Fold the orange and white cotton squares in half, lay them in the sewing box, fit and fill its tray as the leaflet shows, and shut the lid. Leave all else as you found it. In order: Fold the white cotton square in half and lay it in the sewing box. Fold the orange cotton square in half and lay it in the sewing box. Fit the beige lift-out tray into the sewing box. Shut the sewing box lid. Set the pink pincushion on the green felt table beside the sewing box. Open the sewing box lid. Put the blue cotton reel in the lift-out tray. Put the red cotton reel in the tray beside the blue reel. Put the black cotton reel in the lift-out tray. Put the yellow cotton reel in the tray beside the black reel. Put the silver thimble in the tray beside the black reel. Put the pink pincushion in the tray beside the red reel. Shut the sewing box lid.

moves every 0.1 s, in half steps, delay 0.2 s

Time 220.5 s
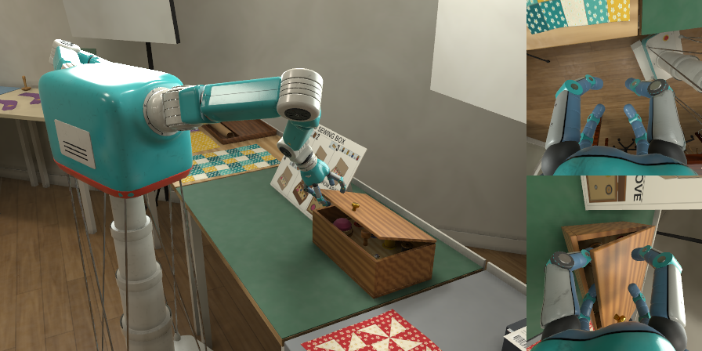C523 R542659581550584522583462459067t500460623i539500623m500540623r460500623e517567514 L380656710500600500589500454045t500529623i529500623m500471623r470500623e314573713

R485526493501500498500t500501500
R489520495
R495516497501500498500
R498512499t500501500
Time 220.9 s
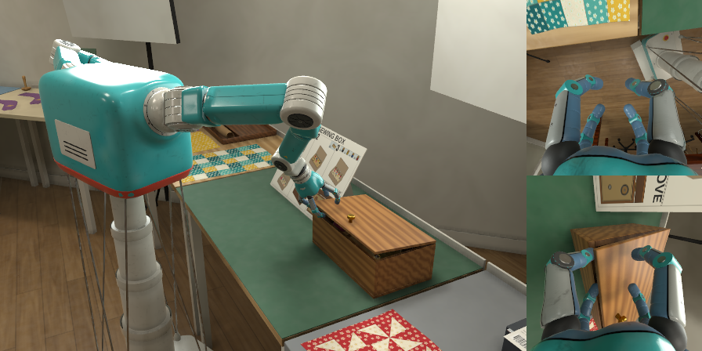C523 R538668580551583524583461460067t500460623i539500623m500540623r460500623e519572516 L380656710500600500589500454045t500529623i529500623m500471623r470500623e314573713

R498510499
R498510499r500500501
R500508500
R500506500e499516494
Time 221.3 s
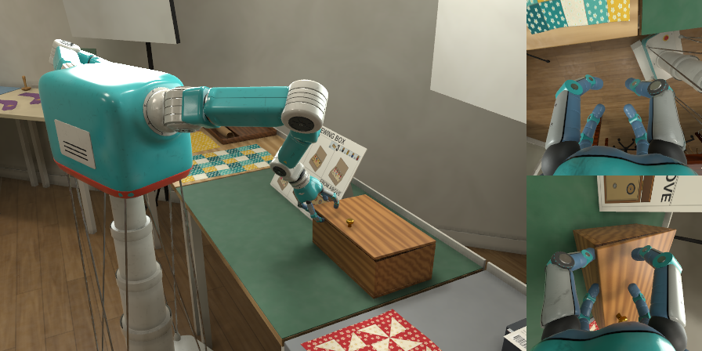C523 R538672579551582524582460459067t500460623i539500623m500540623r460500623e520574518 L380656710500600500589500454045t500529623i529500623m500471623r470500623e314573713

R501504498e496520488
R499506497e497520491
R498508499501500498500e498520489
R492510497e495528482
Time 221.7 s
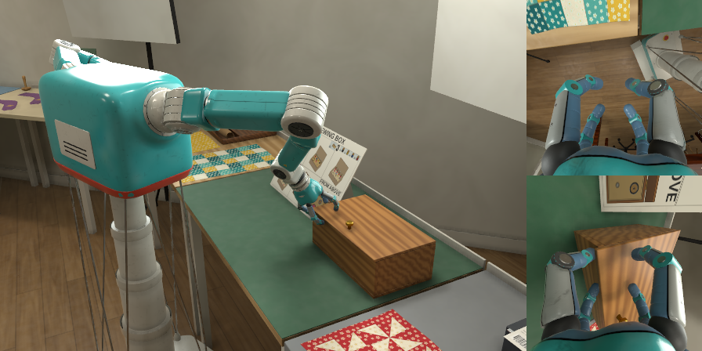C523 R538674579551582524582460459067t500460623i539500623m500540623r460500623e520577517 L380656710500600500589500454045t500529623i529500623m500471623r470500623e314573713

R476502489e483534463 Le500500500
R461490482e474536448 Le500504500
R461460479t500499500e473502454
R466430483
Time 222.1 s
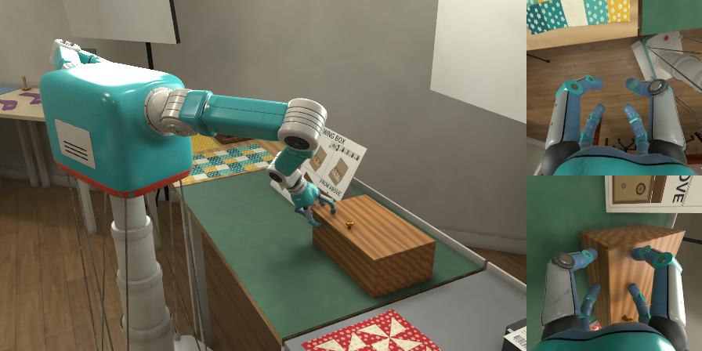C523 R534675578552582524582460459066t500461623i539500623m500540623r460500623e518583512 L380656710500600500589500454045t500529623i529500623m500471623r470500623e314573713

R474424488
R479434491
R487458494
R495484497
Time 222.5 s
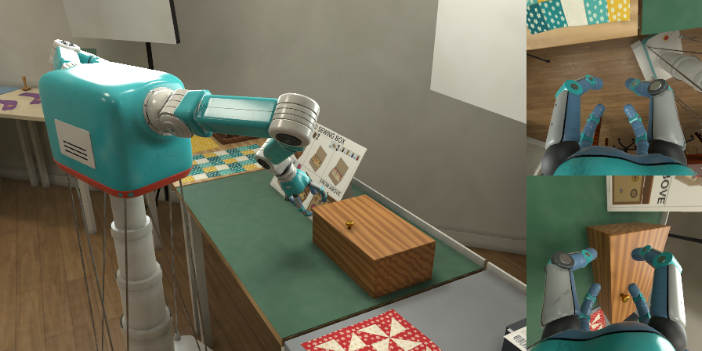C523 R528662575552582524582460459067t500460623i539500623m500540623r460500623e513578504 L380656710500600500589500454045t500529623i529500623m500471623r470500623e313573713

hold
R500498500
hold
hold
